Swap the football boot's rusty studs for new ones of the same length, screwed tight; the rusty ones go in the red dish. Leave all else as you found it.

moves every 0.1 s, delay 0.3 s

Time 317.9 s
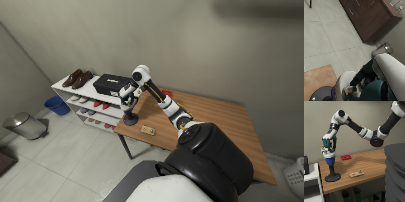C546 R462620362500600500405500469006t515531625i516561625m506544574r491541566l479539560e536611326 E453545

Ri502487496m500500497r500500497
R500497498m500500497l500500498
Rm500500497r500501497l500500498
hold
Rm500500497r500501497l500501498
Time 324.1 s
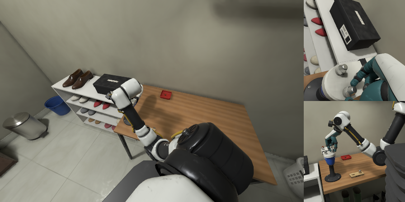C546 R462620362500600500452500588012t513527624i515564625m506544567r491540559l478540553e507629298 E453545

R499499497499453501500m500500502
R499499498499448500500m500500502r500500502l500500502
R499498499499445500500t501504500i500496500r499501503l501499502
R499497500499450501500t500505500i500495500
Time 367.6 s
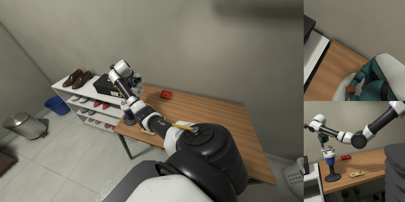C546 R466621410500600500543500590003t515535624i516562625m506543571r490540563l479539557e492605323 E453545

R501498499500444500500t502514495m500500497l500500498
R500498499500440500500m500500497r500501497l500500498
R499498499500439500500
R499498498500439500500m500501497
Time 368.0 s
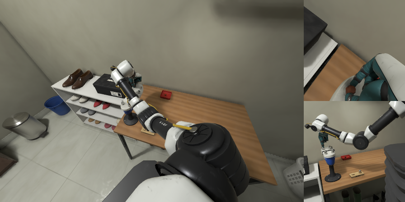C546 R466621410500600500509500600003t515534624i516561625m507544567r491540560l480540554e503609325 E453545

R499498498500441501500r499501499l500501499
R499498498500443501500
R499498498499447501500
R499498498499452501500r500501499l500501499
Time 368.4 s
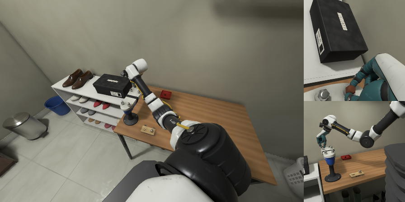C546 R465621410502600500432501573003t516534624i516561625m507544564r491541558l479540552e518605332 E453545

R499498498500455501500t501512496i502489496
R499498497500461501500t500505499i500495499
R500498497500468500500t500499500i500501500r500499501l500499501
R500498497500483500500t500498500i500503500
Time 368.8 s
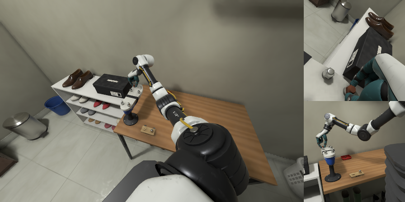C546 R465621410501600500402501520003t515534624i516561625m507545563r490541557l479541552e517596338 E453545

R500498497500504500500t500497500i500504500
R501498498501519500500
R502498498501525500500i500501500
R501498498500527500500t500498500m500499503r500500502l501500502
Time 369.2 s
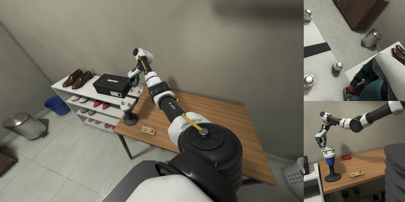C546 R465621410500600499403500477007t515531624i516562625m507545563r490541557l478540552e507581343 E453545

R500498498500534500500t500497500i500501500m500500506r500500504l501498503
R499498498500543500500m500500506r500499504l501499505
R500498498500549500500m500500503r500498503
R500498498500554501500m500500502r500499503l500500503
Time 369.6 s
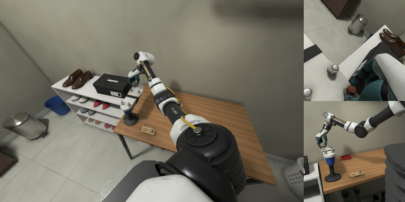C546 R465621410500600500400500507010t515530624i516565625m507544563r490541558l478540552e515593339 E453545

R499498498500558500500m500500502
R499498498500560500500r500500502l500500502
R499498498500561500500m499500502
R500499498500561499500m499500502r500501501
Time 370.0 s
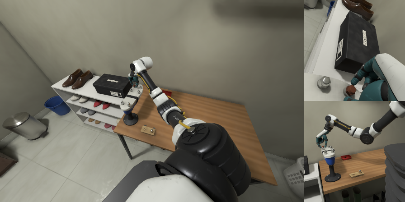C546 R465621410500600499431500572013t515527624i516566625m507544569r490539563l479539558e517607330 E453545

R500498498500556498500t500505500i500497500m500500504r500501502
R500498498500545498500m500500503
R500498498500530499500
R501498498500513499500t500503500i500497500
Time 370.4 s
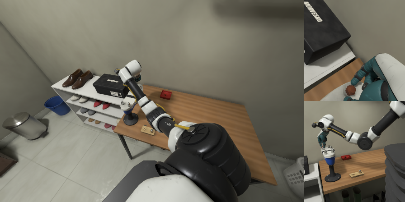C546 R466621410499600499497501600013t515527624i516566625m506544571r490539565l479539559e503609325 E453545

R501498498500492499500i500497500
R501498499500467499500i500497500
R500498499500449500500t500504499i500497499r500500499
R500498499500440500500t500510497i501492497m500500497r500500497l500500498
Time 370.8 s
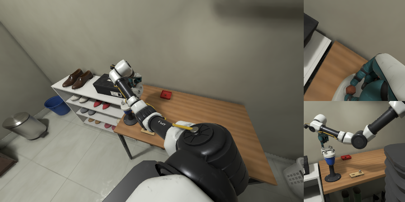C546 R466620410500600500540500592006t515532624i516563625m506544574r490540566l479539559e494606323 E453545

R500498499500439500500t500516494i502486495l501500497
R499498499500438500500t500515495m500500497r500500497
R499497498500439501500m500500497r500500497l501501497
R499497498500442501500m500500497r500500497
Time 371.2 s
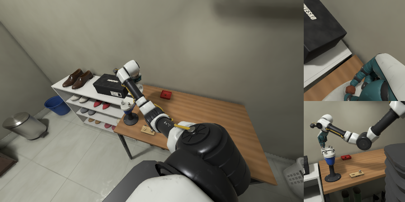C546 R466621410501600499474501597004t516533624i515562625m506544573r490540564l479539558e511609327 E453545

R499497498500446502500m500500497r500500497l500500498
R499497498500451501500m500500497r500500497l500500498
R499497498500457501500
R499498498500461501500t501511497i502489497m500500498l500500498
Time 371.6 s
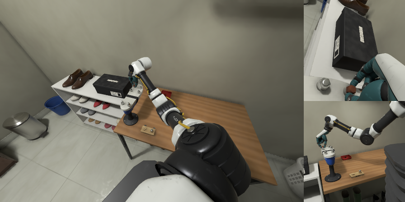C546 R465621410502600500417501556004t515534624i515562625m506544570r491540561l479540555e519603333 E453545

R499497498500466501500t500504499i500496499m500500501r500500501l500500501
R499497497500474500500t500499500i500501500
R500498497500493500500t500498500i500504500
R500498498500512500500t500498500i500504500
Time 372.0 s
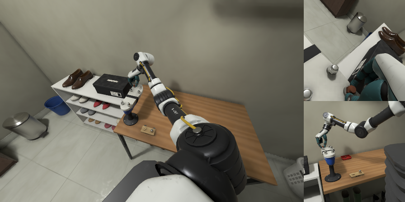C546 R465621410500600500400500498004t515534624i516561625m506544567r491540559l479540553e513590340 E453545

R502498498500523500500i500502500
R501498497500526500500
R501498498500529500500i500499500
R500498498500537500500t500497500i500501500m500500502r500500502l500500502
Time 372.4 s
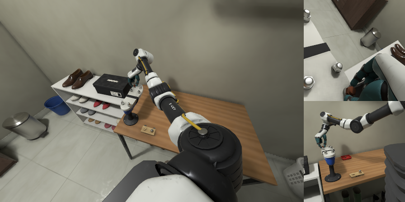C546 R465621410500600500401500483009t515530624i516564625m506544568r491540560l479540554e510585342 E453545

R500498498500546500500m500499504l500500503
R500498498501552500500l500500503
R499498498500556500500i500501501m500499503r500500502
R499498498500558500500t500499500i499501501m500500502l500500502
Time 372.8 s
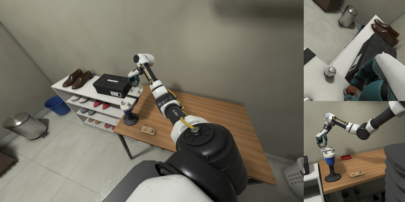C546 R465620410500600499405500532010t515529624i516565625m506544569r491540561l479540555e520600335 E453545

R500499498500560500500m500500502r500500502
R500499498500561499500m500501502r500500502
R500499498500562499500t500503500i500496500r499501503l501499501
R499497498500553499500t500505500i501493500
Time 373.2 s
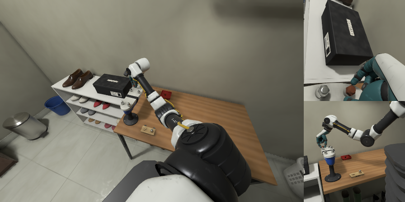C546 R465620410499600499454500589013t515527624i515567626m507543573r491540563l478540558e511609327 E453545

R500498498500540499500
R501498498500525498500t500504500
R501498498500511498500t500502499i500495498m500500499r500500499
Rt500507498i501490497m500500497r500500497l500501498
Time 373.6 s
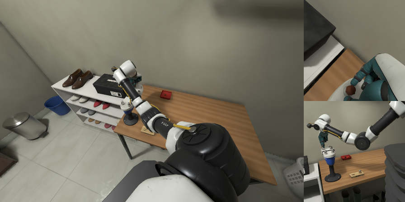C546 R466620410499600500529500596008t515530624i515563626m507544574r490540566l479539559e495606324 E453545

R500498498500500500500t501511496i502486495l501500497
Rt501512496i503486495m500500497r500500497
Rt501513496i503485495m500500497r500500497l501500497
R500497498500493500500t501512496m500500497
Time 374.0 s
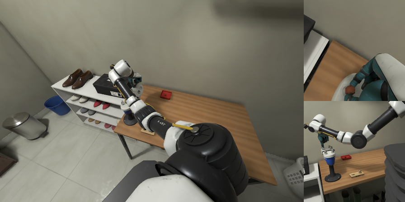C546 R466621410500600500544500590004t515533624i516560625m507544572r490540564l479539558e492604323 E453545

R499498499500472500500m500500497r500500497l500500498
R500498499500452500500m500500497r500500497l500500498
R500498498500441500500m500500497l500500498
R499498498500439500500m500500497r500501497l500501498
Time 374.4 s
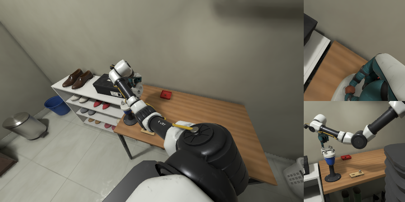C546 R466621410500600500530500595004t515533624i517560626m507544569r490540561l479539555e496606323 E453545

R499498498500439501500
R499498498500440501500m500500497l500501499
R499498497499441501500
R499498497499444501500m500501498r500501499l500501499
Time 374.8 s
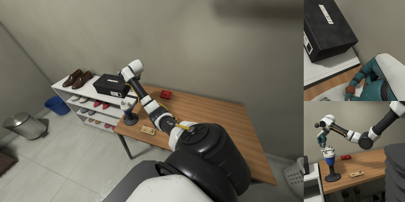C546 R465621410501600500460500592004t515533623i517560626m507544566r490541558l479540553e509609326 E453545

R499498497499449501500
R500498498500453501500
R500498497500457500500t502508498i501490497
R500498497500464500500t500502499i500498499
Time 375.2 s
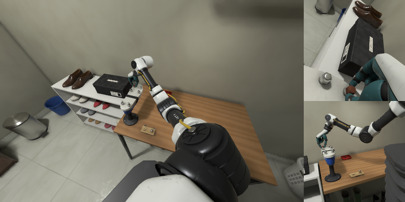C546 R465621410501600500404501529004t515533623i517560626m507545563r490542557l478541551e518598336 E453545

R500498497500472500500t500499500i500502500
R501498497500491500500t500497500i500504500
R501498497500510500500t500496500i500504500
R502498498500523500500
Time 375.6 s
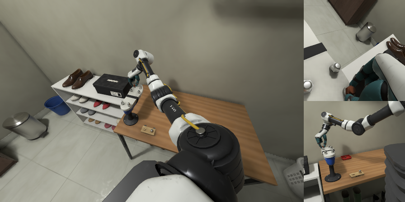C546 R465621410500600500402500479006t515532624i516561625m507545563r490542557l478541551e509583342 E453545

R501497498500526500500t500499500i500503500m500499503r500499502l500499501
R500497498500529500500t500499500i499502500m500498507r500497503l501497503
R499498498500537500500t500499501m500498507r500499506l501498505
R499499498500545500500m500499507r500500504l500499503
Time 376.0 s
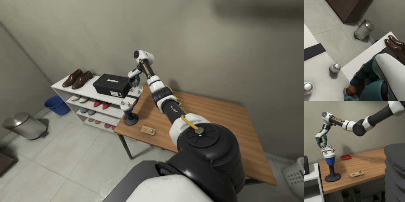C546 R465620410500600500400500497012t515528624i516565625m507545563r490542557l478541551e512588341 E453545

R500499498500552500500m500500502r500500503l500500502
R500498498500556500500m500500502r500500502l500500502
R500498498501559500500m499500502r500500502
R499498498501560500500r500500502
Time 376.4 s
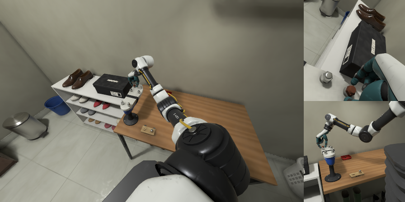C546 R465621410501600499417501556013t515527624i515567625m507543571r490540562l478539556e520603333 E453545

R500498498500560500500r500500502l500500502
R500498498500560500500t501503500i500497500m500501502r500500502
R500498498500553499500t500506500i500495500
R500498498500541498500i500495500m500501501
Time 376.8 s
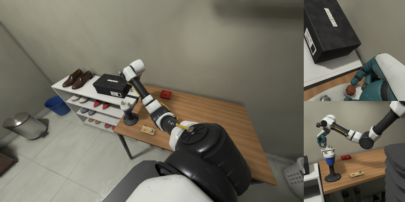C546 R465620410499600500484500599013t515527625i515567625m506543573r490540565l478539558e506610325 E453545

R500498498500523498500t500502500i500498500
R500498498500505499500t501506498i501493498m500500499r500500499
R501498499500481500500t502512496i502488496m500500497r500500497l501501498
R501498499499458500500t502516495i503484495
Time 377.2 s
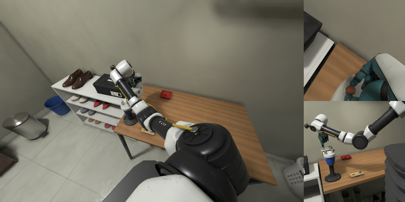C546 R466620410500600500541500591006t515532625i515563626m506544574r490540566l478539559e493605324 E453545

R500498499500444500500i502485495m500500497r500500497l501501497
R499498499500439500500t500514495m500500497r500500497
R499498498500439500500m500500497l500500498
R499498498500438500500m500500497r500500497l500500498
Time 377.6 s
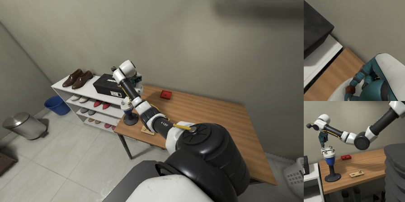C546 R466621410500600499507501600003t516534624i516561625m506544572r490540563l479540557e499608324 E453545

R499498498500440501500m500500497r500500497l500500498
R499498498500444501500
R499497498500448501500m500500497r500501498l500501498
R500498498499454501500
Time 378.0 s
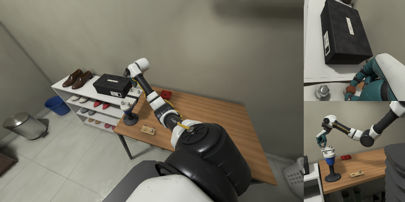C546 R465621410501600500424501565003t515534624i516561625m506544568r491540560l479540554e518605332 E453545

R500498498499458501500m500500497r499501498l500501498
R500498498500462501500t500508497i501491497m500500499r500500499l500500499
R500498497500469500500t500501500i500498500m500500501r500500501l500499501
R500497497500481500500t500498500i500502500
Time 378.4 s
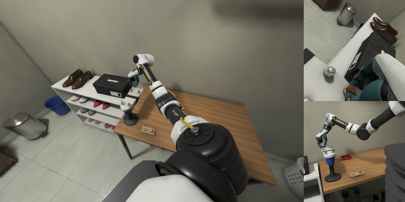C546 R465621410500600500400500505003t515534624i516561625m506544565r490541558l479541552e515592340 E453545

R500497497501501500500t500497500i500504500r500500501
R500498498501517500500t500497500i500504500m500500501
R501498497500525500500
R501498498500527500500t500498500m500500502r500500502l500500502
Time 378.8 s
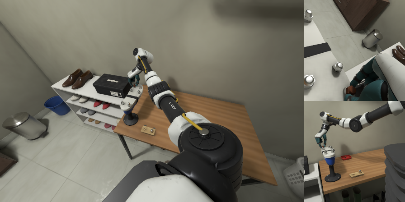C546 R465620410500600500402500479007t515531624i516562625m506544566r491541558l478540553e509582342 E453545

R501498498500535500500t500498500i500501500m500499504r500500503l501499504
R500498498500544500500m500498504
R499498498500551500500i500501500m500499504r500500502l501499504
R499498498501555501500r500500502l500500502
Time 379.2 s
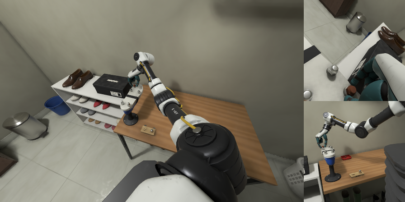C546 R465620410500600500401500511011t515529624i515565625m506544567r491540559l478540554e515592339 E453545

R499498498501556501500t500499501m500500502l500500502
R500499498500557500500m500500502r499500502
R500498498500557499500t500499500r499500502l500500501
R500498499500558499500m500501502
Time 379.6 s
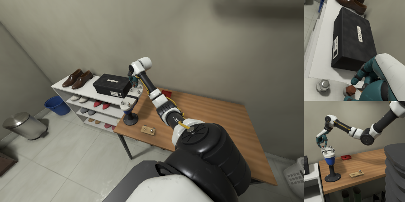C546 R465620410500600500431500573012t515528624i516567626m507542571r491540563l479539558e519605332 E453545

R500498498500557499500r500500502
R500499498500556499500t500502500i500497500
R499498498500544499500t500504500i500495500
R499497498500527499500i500495500
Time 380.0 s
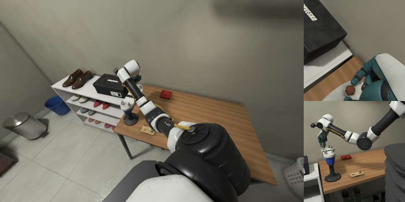C546 R466620410499600500503500600013t515527624i516567626m507543573r490540565l479539559e504609325 E453545

R500498498500512499500t500504500i500495500
Rt500504500
Rt500500499i500498499
Rt500505499i501493498m500501499r500500499l500500499
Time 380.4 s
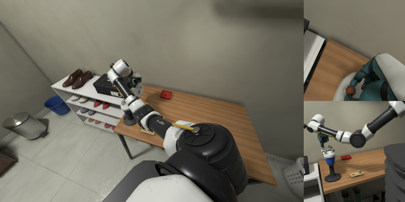C546 R466620410499600501553500585007t515531624i516562626m507543574r490540566l479539559e490602324 E453545

R500498498t501510497i502487496m500500497r500500497l501500497
Rt501514496i502484495
Rm500500497r500500497
R500498498500484500500t501514495i503484494m500500497r500500497l501501497
R500498498499461500500m500500497
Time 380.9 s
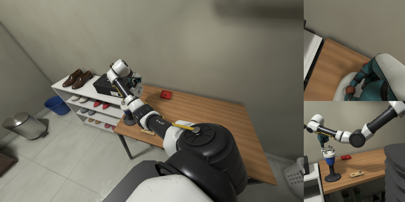C546 R466620410500600500554500584005t515532624i516560625m507544573r490540565l479539558e490602324 E453545

R501498498500444500500t502513496m500500497r500500497
R500498498500439500500t501513496m500500497r500501497l500500498
R499498498500439500500
R499498498500438500500m500500497r500501497l500500498
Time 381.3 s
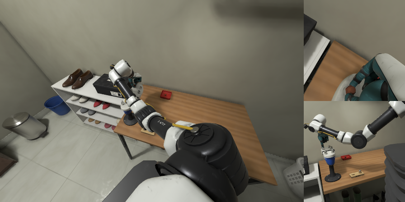C546 R466620410500600500533500594003t515533623i516560625m507544569r490540561l479540555e495606324 E453545

R499498498500439501500
R499498497499441501500
R499498497499443501500m500501498r500501499l500501499
R500498497499445501500
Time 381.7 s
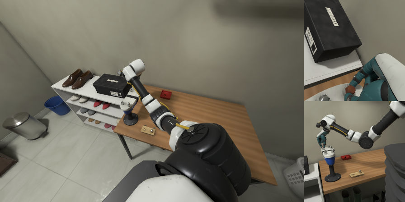C546 R465620410501600500444501583003t516534624i516560625m507544565r490541557l479540552e517607330 E453545

R500498498499450501500t500508498i501490497
R500498498499459501500t500502499i500498499m500499501r500499500l500499500
R500498497500473501500t500499500i500502500m500499501l500499501
R501498497500500500500t500497500i500504500
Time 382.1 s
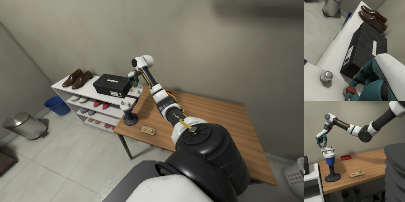C546 R465620410501600500402501520004t515533624i516560625m507545563r490542556l478541551e516594338 E453545

R501498498500523500500t500496500i500505500
R501498498500535500500t500497500
R500497498500542500500i500503500m500499503r500500503l501500502
R500498498500548500500m500500506r500499504l501499504
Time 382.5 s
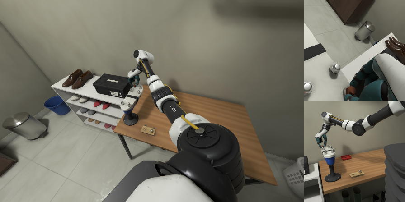C546 R465620410500600500400500493007t516531624i516562625m507544564r490541557l478540552e513589341 E453545

R499499498500554501500t500499500m500500506r499501505l500499503
R499498498501558501500i499500500m499500506r500500505l500499505
R500498498501560500500i499500500m499500505r500500504
R500498498500560499500m500500502r500499503l500501503
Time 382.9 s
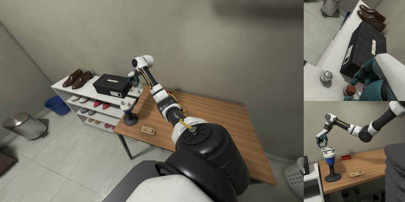C546 R465620410501600499412501547011t515528624i516566625m507543567r491541559l479540554e520601334 E453545

R500498498500561499500t500499501m500501502r500500502l501500501
R500498498500561499500i500499500r500500502l500500501
R500498498500550499500t499504500i500495500
R499498498500532499500t500506500
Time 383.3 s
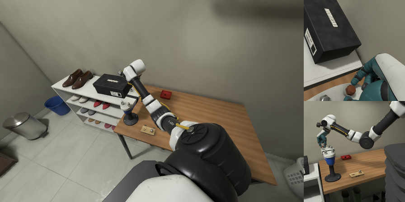C546 R465620410499600500483500599012t515527624i515567625m506543573r490540565l478539559e504609325 E453545

Ri501495500
R500498498500501499500t500502500i500498500
R501498499500482499500t500503499i501495499r500500499
R501498499500460499500t501509497i502489497m500500497r500500497l501501498
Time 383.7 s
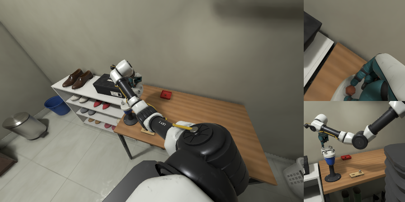C546 R466620410499600500541500591008t515531624i515563626m506544574r490540566l478539559e493605324 E453545

R500498499500445500500t501514495i502484494
R500498498500440500500i502486495m500500497r500500497l501501497
R499498498500439500500t500514496i502485495m500500497r500500497
R499498498500439500500m500500497l500500498
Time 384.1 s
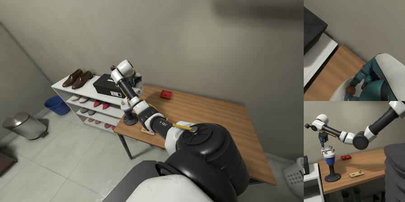C546 R466620410500600500508500600004t516533624i516561625m506544573r490540564l479539558e503609325 E453545

R499497498500440501500m500500497r500500497l500500498
R499497498499444501500m500500497r500500497l500500498
R499498498499447501500
R499498498500452501500t501512496i503486495m500500497r500501497l500501498
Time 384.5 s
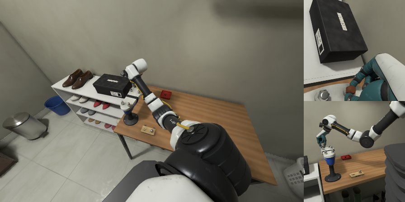C546 R465620410501600500432501574004t516534624i515561625m506544569r490540561l479540556e518605332 E453545

R500498498500457501500t501511497i502487496m500500497l500501498
R500498498500461501500t500507498i501492498m500500499r500500499l500500499
R500498497500467500500t500501500i500499500m500500501r500499501l500499501
R500498497500480500500t500499500i500502500m500500502
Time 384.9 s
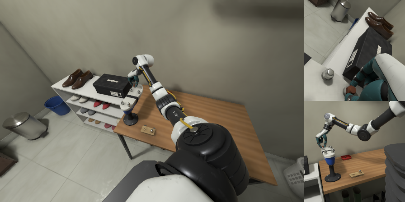C546 R465620410501600500402501520004t515533624i516560625m506544566r490540559l479540554e517596338 E453545

R500498497500501500500t500497500i500504500r500500501
R501498498500517500500t500496500i500505500
R502498498500525500500
R501497498500526500500m500500502r500500502l501500502
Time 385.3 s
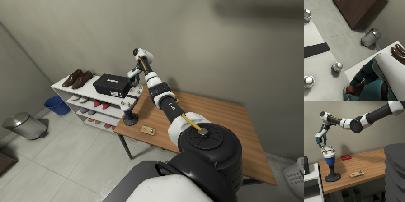C546 R465620410500600500403500477006t515532624i516561626m507544566r491540558l478540553e508581343 E453545

R500498498500532500500m500499504r500499503l500500502
R499498498501541500500t500499500r500500502
R499498498501548500500m500499504r500500502l500500502
R500498497500553501500r500500502
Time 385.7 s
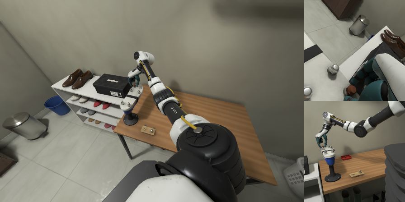C546 R465620410500600500400500505012t515528624i516566626m507544567r491540559l478540554e515592340 E453545

R500498498500557501500m500500502
R500499498500559500500m500500502r499500502l500500502
R499498498500560500500r499500502
R499498498500561499500m500501502l500500502
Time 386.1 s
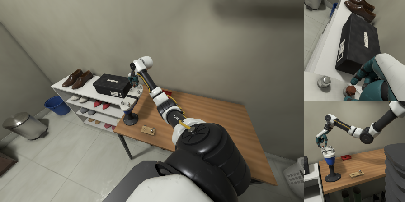C546 R465620410500600500422500562012t515527624i516567626m507543572r491540562l478540557e519604332 E453545

R500498499500558499500t500505500i500494500r500500502
R500498498500549499500
R500498498500536498500t500505500i500494500
R500498498500519498500t500501500i500496499
